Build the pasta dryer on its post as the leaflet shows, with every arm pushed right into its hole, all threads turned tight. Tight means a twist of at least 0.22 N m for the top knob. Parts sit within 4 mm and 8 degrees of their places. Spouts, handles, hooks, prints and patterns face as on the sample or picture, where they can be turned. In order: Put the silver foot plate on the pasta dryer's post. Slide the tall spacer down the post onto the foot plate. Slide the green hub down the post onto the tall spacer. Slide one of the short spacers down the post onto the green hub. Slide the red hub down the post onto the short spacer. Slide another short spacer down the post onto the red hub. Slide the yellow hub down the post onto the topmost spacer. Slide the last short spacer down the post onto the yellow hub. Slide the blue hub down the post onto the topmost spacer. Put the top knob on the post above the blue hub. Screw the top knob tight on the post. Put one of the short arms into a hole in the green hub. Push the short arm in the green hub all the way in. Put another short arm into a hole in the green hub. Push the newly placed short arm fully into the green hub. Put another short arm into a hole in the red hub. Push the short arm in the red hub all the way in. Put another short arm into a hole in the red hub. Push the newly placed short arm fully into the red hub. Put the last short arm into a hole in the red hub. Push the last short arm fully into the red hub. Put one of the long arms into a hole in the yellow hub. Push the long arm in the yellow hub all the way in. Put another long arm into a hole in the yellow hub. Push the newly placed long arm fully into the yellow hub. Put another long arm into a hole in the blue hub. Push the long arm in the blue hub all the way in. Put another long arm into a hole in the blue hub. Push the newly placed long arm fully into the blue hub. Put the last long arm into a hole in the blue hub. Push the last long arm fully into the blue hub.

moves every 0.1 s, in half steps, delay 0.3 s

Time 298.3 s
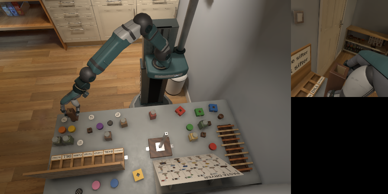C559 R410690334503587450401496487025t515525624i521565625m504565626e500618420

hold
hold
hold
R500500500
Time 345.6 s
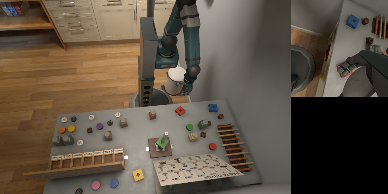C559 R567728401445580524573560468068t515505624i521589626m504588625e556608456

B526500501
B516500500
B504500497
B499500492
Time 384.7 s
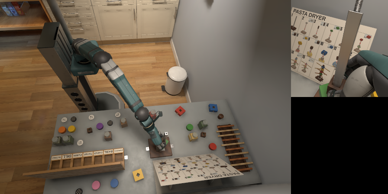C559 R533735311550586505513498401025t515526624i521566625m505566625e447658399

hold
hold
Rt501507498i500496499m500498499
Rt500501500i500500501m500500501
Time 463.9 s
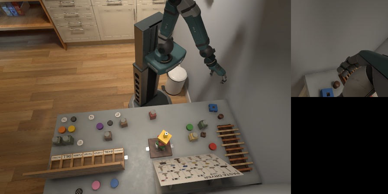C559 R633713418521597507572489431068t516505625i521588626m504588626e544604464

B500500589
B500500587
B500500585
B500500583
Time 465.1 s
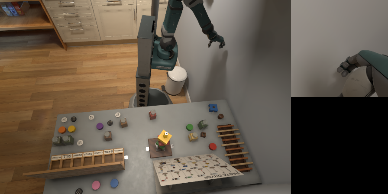C559 R646713498512597519599489495068t516505625i521588626m504588626e549604475

R502500499 B500500536
B500500529
B500500523
B500500516
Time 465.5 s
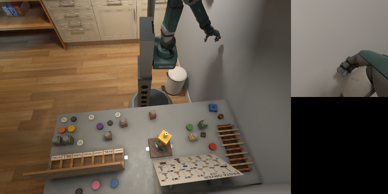C559 R642713515509597521599489509068t516505625i521588626m504588626e549604478

R499500498 B500500508
B497500502
B489500499
R498498501500500500500 B478500499
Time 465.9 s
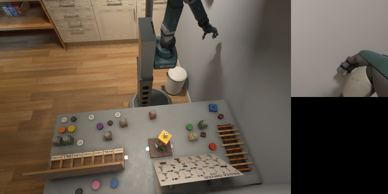C559 R639713522507597521598489516068t516505625i521588626m504588626e549604479

R496498500 B467500499
B457500500
B447500500
B440500500
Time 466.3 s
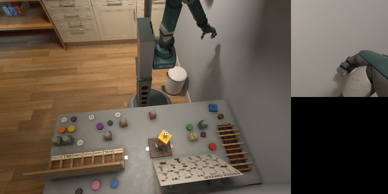C559 R635714522507598521598490517068t516505625i521588626m504588626e545604478

B435500499
B431500499
B429500500
B429500500
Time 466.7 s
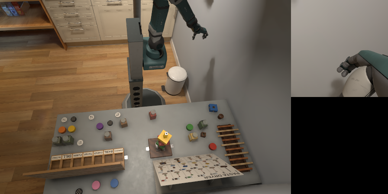C559 R615713520507598521598489517068t516505625i521588626m504588626e525604476

B432500500
B435500499
B441500500
B448500500
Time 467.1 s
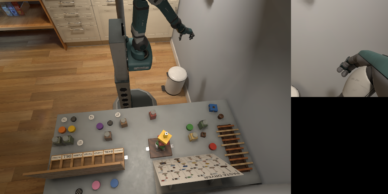C559 R586713516507597521598489516068t516505625i521588626m504588626e497604473

B457500500
B467500499
B479500500
B490500500
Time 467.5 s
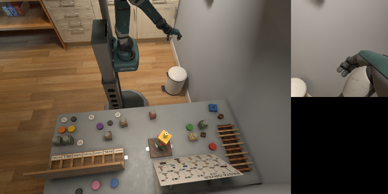C559 R561713513507597521598489516068t516505625i521588626m504588626e472604470

B498500498
B500500492
B500500484
B500500476
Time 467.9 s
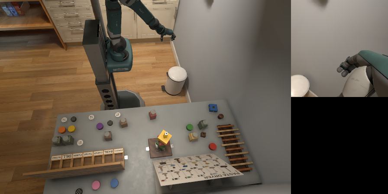C559 R551713512507597521598489516068t516505625i521588626m504588626e462604469

R499498498 B500500470
B500500463
B500500457
B500500450
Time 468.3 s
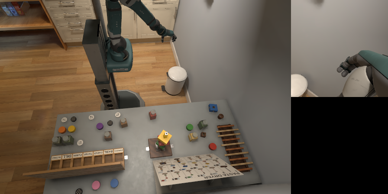C559 R553713508508597521599489512068t516505625i521588626m504588626e462604468

B500500445
B500500439
R501500497 B500500434
B500500429
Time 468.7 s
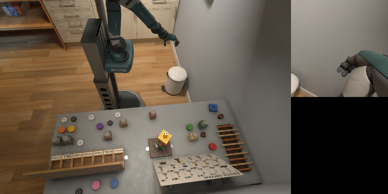C559 R557713497510598520599489503068t516505625i521588626m504588626e462604466

B500500424
B500500421
B500500418
B500500415
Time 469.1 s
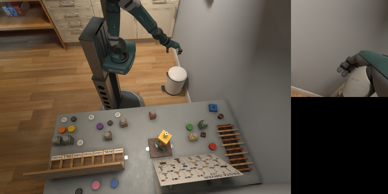C559 R561713473514598517598489482068t516505625i521588626m504588626e462604463

B500500413
B500500412
B500500411
B500500409
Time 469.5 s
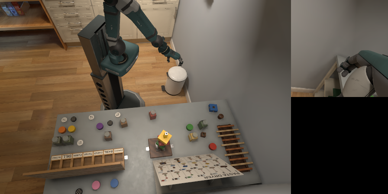C559 R560713446517598513591489460068t516505625i521588626m504588626e461604459

B500500410
B500500411
B500500413
B500500414
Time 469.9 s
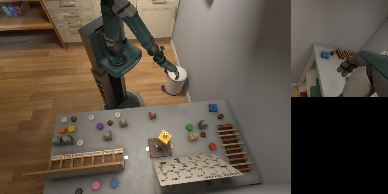C559 R551713417520598509578489438068t516505625i521588626m504588626e458604455

B500500417
B500500420
B500500425
B500500429
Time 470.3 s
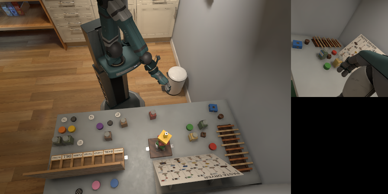C559 R537713395522598504563489423068t516505625i521588626m504588626e455604452

B500500433
B500500438
B500500444
B500500450
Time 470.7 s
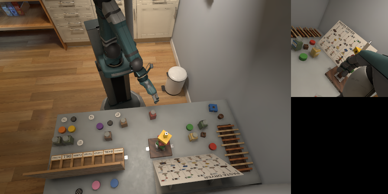C559 R517713374522598499542489410068t516505625i521588626m504588626e452604450

R500500500 B500500455
B500500462
B500500469
R501500502 B500500477
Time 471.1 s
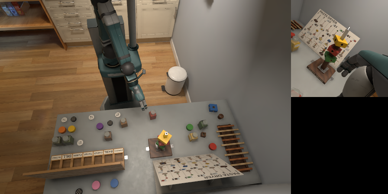C559 R501713364521598495526489404068t516505625i521588626m504588626e449604449

B500500484
B500500491
B503500496
R500500500 B514500500
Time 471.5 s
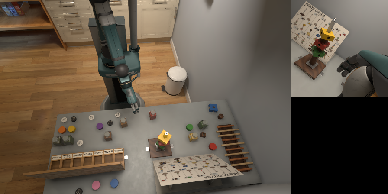C559 R491713359521598493517489402068t516505625i521588626m504588626e447604448

B527500501
B534500501
B527500500
B513500500
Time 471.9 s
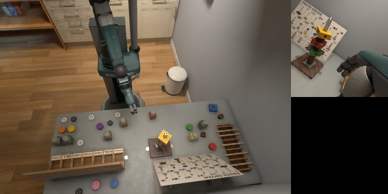C559 R489713358521597492515489402068t516505625i521588626m504588626e447604447

hold
hold
hold
hold
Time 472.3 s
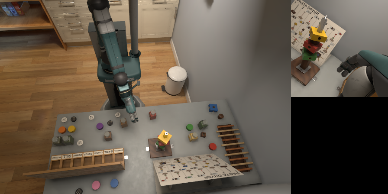C559 R491714345521598493515490402068t516505625i521588626m504588626e448604436

hold
hold
hold
R522508496499492503500t500502500i500499500m500498500
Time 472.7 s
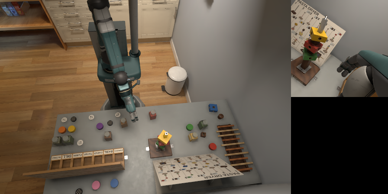C559 R491713346521598493515489402068t516505625i521588626m504588626e448604436

R547514495500484504500t500511500i500489500m500490500
R572522492498476507500t500504500i500498500m500499500
R589526491498472507500t499503500i500498500m500496500
R602530491497470508500t499503500i500496500m500495500
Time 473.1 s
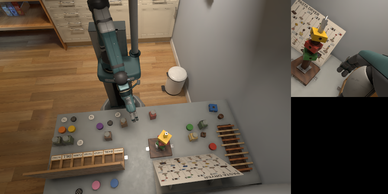C559 R492714346521598493517489402068t516505625i521588626m504587626e449604435

R610532490497468508500i500496500m500495500
R616532490495468508500t500504500i500496500m500496500
R617534491495468508500t501500500
R617534493494470507500t501505499i500495499m500497499
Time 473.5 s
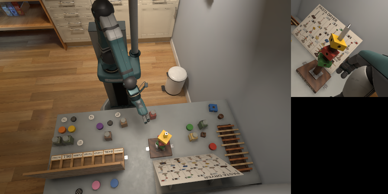C559 R508719344516599495536489407056t515511625i521583626m504581626e456606424

R617534493494470507500t500502500i500498500m500500499
R617532491494472507500t500505499i500497499m500498499
R615532492494472507500t499500500i500501500m500501500
R615534492494474507500t500499500
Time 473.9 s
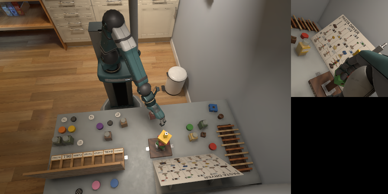C559 R531726342511599495556490418048t515515624i521578626m504577626e469612412

R615534492494474507500
R615534492494476507500
R615532492494476507500
R614534490491476505500
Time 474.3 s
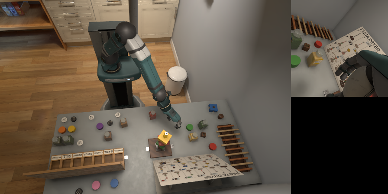C559 R554733339506600493572491431044t515517624i521577625m504577625e483620404

R614534490491478505500
R612536489493480505500
R609540488493482505500
R599546485495486504500
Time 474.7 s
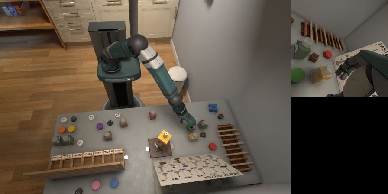C559 R576740337502599489583492444046t515516624i521577625m504577625e497633399

R585550482497490503500
R562544483498494501500
R537534486
R519516493
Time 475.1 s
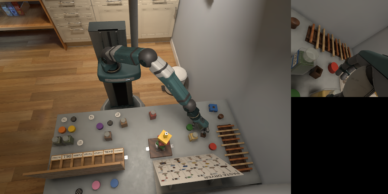C559 R598748334499599486590495456046t515516624i521577625m504577625e509651395

R506506498
hold
hold
R511516502500498500500
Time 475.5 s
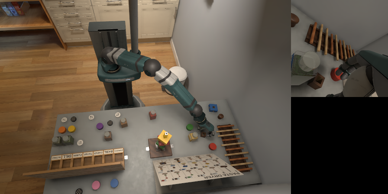C559 R607755332499599485591495458046t515516624i521577625m504577625e515665393

R524534506498496501500
R529548508498494501500
R526548507498494501500
R517546506498496501500
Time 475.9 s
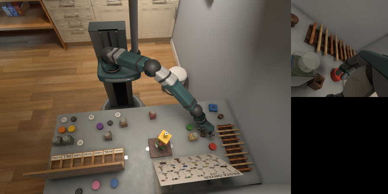C559 R608756332499599485591495459046t515516624i521577625m504577625e515667393

R510540503
R504536500
R502532499
R500520500
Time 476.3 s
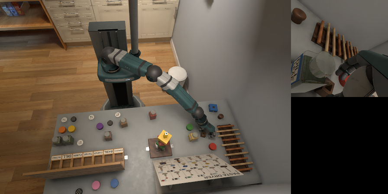C559 R613766333499599484592495462046t515516624i521577625m504577625e518679393

R500506500
hold
hold
Rt500505500i500495500m500495500
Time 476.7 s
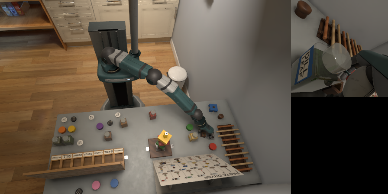C559 R614773333499599484593495462046t515516624i521577625m504577625e519685393

hold
Ri500495500
Rt500504500i500495500m500495500
Rt500504500i500496500
Ri500495500m500495500
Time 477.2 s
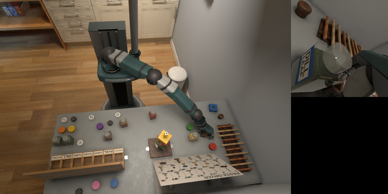C559 R614772333499599484593495462039t515519624i521574625m504574625e519685393

Rt500504500i500495500m500495500
Rt500504500m500495500
Rt500499500i500495500m500501500
Rt500504499i500498499m500499499
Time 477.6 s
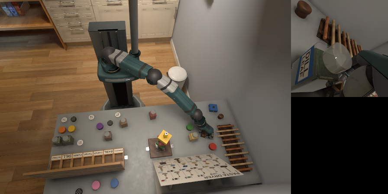C559 R614772333499599484593495462030t516524624i521569625m504569625e519685393

Rt500510498i499496499m500498499
Rt501515497i499494498m500496499
Rm500496499
Ri500491498m500494499
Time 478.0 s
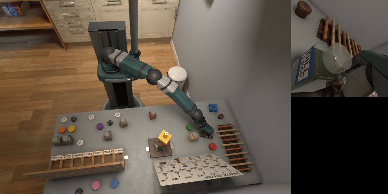C559 R614772333499599484593495462028t515523625i521565626m504567625e519685393

R500490500
R500470500
R496450501m500495498
R489436504
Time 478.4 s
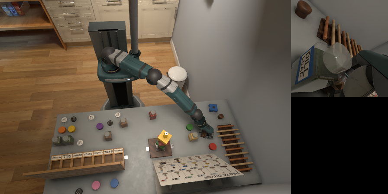C559 R614772333499599484593495462026t516526624i521566625m504567625e519685393

R471434509
R448434516
R428434524501502502500
R416434526501502502500
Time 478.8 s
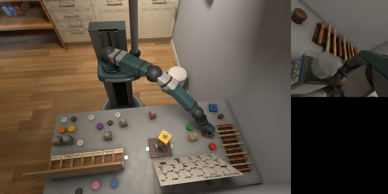C559 R613764333499599484593495462025t516525624i521565626m504566625e518676393

R409438526501502504500
R405444526502502506500
R400450524502504506500
R394458519502504506500
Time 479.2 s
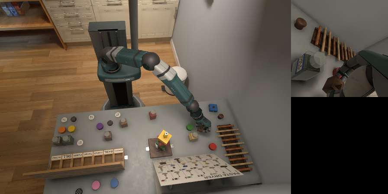C559 R600750338499599483592495461025t516525624i521565625m504566625e511652396

R391466518503504507500
R391472516504506509500
R390474515504506509500
R387476513504506509500
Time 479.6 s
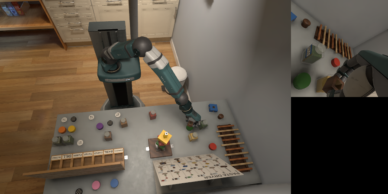C559 R580740343496598483591497459025t516525624i521565625m504566625e499633401

R387478513504508509500
R387478512504508509500
R388478511504510509500
R389478513505510509500
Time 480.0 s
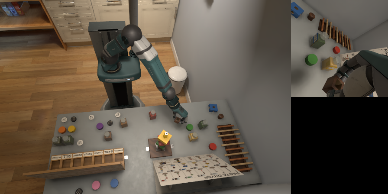C559 R557734346490598485589503455025t516525624i521565625m504566625e486621406

R387478512505512509500
R387478512505512509500
R387478512505514509500
R387478512505516509500
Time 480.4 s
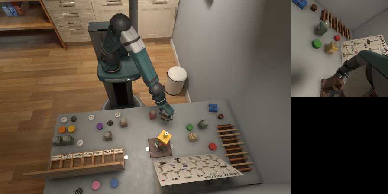C559 R535730350484598488586508450025t516525624i521565625m504566625e473613412

R384478510505516509500
R384476510505518509500
R384476510507520508500
R383478509507522508500
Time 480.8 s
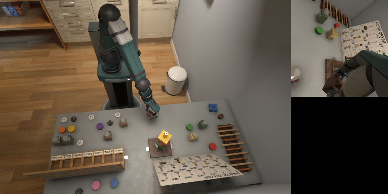C559 R512726353478597493580514442025t516525624i521565625m504566625e461607421

R383478509507524506500
R381476509507526506500t500513496
R380476510507528506500
R380478510507530506500
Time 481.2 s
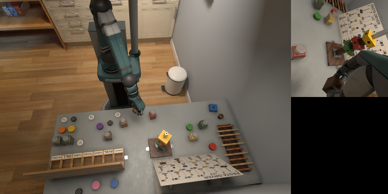C559 R489721357473596500571520432025t516525624i521565625m504566625e451605431

R379478508508532505500
R379476508508534505500
R377476509508536503500
R376476511508536503500
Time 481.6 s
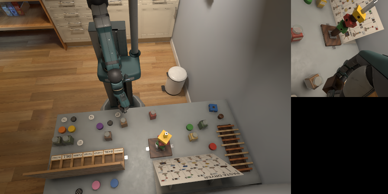C559 R467717360471595510556525421025t515525624i521565625m504566625e446604443

R374476512508536503500
R374476512510536503500
R376476518507538502500
R376476524504540500500
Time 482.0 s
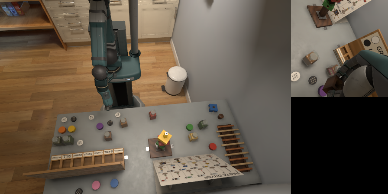C559 R444712363473594522534531411025t515525624i521565625m504566625e447605449

R380478533503540501500
R387480539501540502500
R395482545499538503500
R402482551497538503500
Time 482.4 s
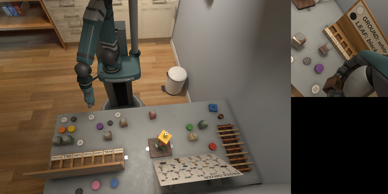C559 R422707367480592532510535407025t515525624i521565625m504566625e450605449

R408484557495540504500
R413484559493540505500
R416484560493540505500
R415484563493538505500
